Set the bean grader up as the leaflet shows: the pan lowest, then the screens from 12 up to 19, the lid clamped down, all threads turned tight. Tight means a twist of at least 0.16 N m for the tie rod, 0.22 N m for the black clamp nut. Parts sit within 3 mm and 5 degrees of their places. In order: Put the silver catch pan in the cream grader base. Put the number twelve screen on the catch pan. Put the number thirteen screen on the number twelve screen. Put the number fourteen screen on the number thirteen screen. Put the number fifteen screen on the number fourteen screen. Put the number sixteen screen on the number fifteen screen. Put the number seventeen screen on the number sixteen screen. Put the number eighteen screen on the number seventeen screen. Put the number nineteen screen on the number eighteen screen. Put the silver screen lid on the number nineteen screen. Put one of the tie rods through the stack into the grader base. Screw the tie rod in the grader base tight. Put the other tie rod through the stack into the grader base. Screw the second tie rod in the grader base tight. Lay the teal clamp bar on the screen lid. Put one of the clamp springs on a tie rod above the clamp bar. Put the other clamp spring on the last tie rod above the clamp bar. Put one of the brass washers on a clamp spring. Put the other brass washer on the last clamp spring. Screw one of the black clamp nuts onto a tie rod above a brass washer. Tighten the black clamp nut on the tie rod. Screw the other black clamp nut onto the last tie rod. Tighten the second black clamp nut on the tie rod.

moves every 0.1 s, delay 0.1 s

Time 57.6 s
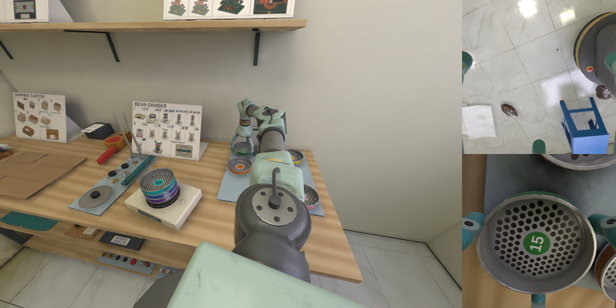C536 R520626434500600500456500410113t500432647i555531647m445531647e537557366 L394584127500600499505501600142t500582647i571459647m429459647e457513097 E430537

R492481491
R488484487
R485485483
R483485480
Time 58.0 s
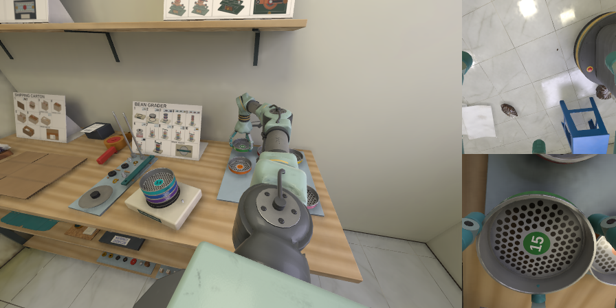C536 R517619431500600500456500410113t500432647i555531647m445531647e542556365 L394584127500600499505501600142t500582647i571459647m429459647e457513097 E430537

R481484478
R478483476
R475482473
R473482471
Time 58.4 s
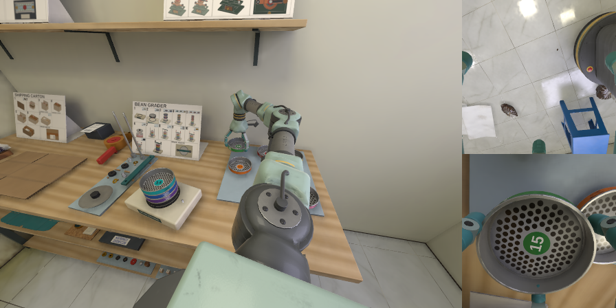C536 R511614424500600500456500410113t500432647i555531647m445531647e546556363 L394584127500600499505501600142t500582647i571459647m429459647e457513097 E430537

R471480468
R467479465
R463476460
R460475456
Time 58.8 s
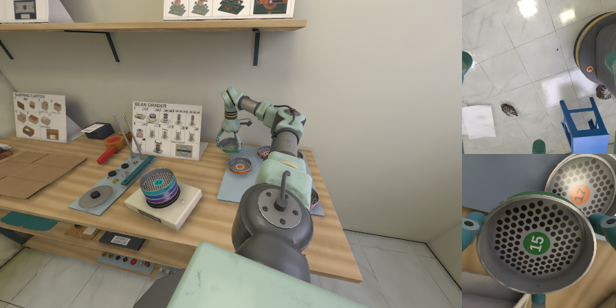C536 R500608414500600500456500410113t500432647i555531647m445531647e548556363 L394584127500600499505501600142t500582647i571459647m429459647e457513097 E430537

R457473453
R454472451
R453471450
R453471450
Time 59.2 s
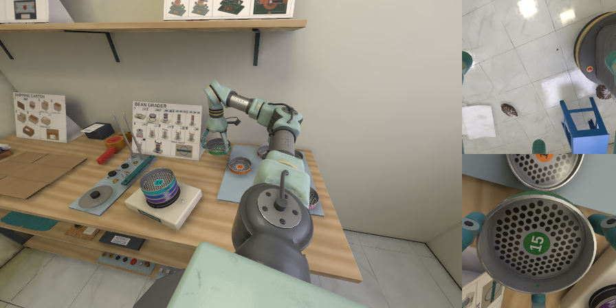C536 R482598395500600501456501410113t500432647i555531647m445531647e542554365 L394584127500600499505501600142t500582647i571459647m429459647e457513097 E430537

R454471450i483489500
R454471450e461486507
R453472449e457483506
R453473449e453480504
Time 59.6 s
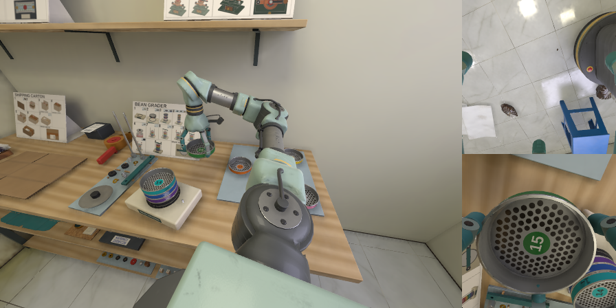C536 R467589380500600500456501410113t500432647i555531647m445531647e533552367 L394584127500600499505501600142t500582647i571459647m429459647e457513097 E430537

R452480449e448484502
R450487449m515490500
R451498451
R455509456
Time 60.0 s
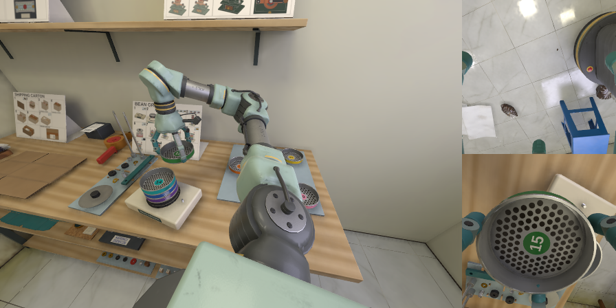C536 R446581359501600500456501410113t500432647i555530647m445531647e509544368 L395584127500600499505501600142t500582647i571459647m429459647e458513098 E430537

R465519466
R477525477
R489525488
R497521495
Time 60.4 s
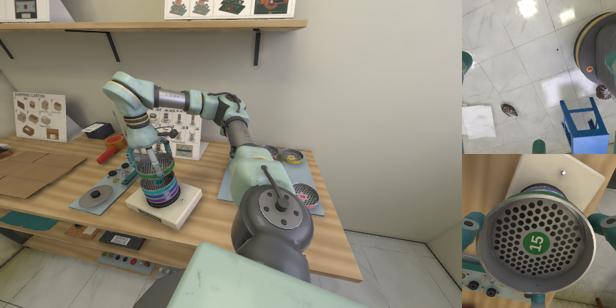C536 R434588347501600500456501410113t500432647i555530647m445530647e499548367 L395584127500600500505500600142t500582647i571459647m429459647e458513098 E430537

R500513499500499501500
hold
hold
R501499500
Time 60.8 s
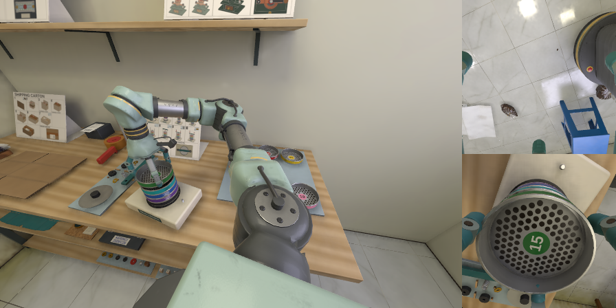C536 R433593347500600500457500410113t500432647i555530647m445530647e499551367 L395584127500600499505501600142t500582647i571459647m429459647e458513098 E430537

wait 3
Ri484489501m516491501
hold
R501499501
hold
hold
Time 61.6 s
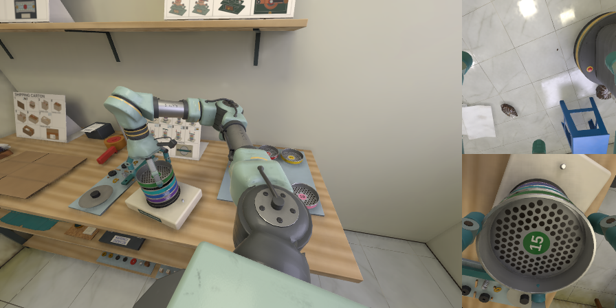C536 R434593347500600500457500410113t500432647i556530647m445531647e499551368 L395584127500600499505501600142t500582647i571459647m429459647e458513098 E430537

hold
R502502499
R502506499
R502508499
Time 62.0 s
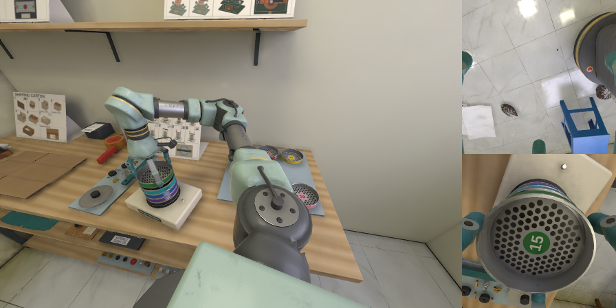C536 R434595347500600500457500410113t500432647i556530647m445531647e499551368 L395584127500600499505501600142t500582647i571459647m429459647e458513098 E430537

R501508500
R501505500
hold
hold
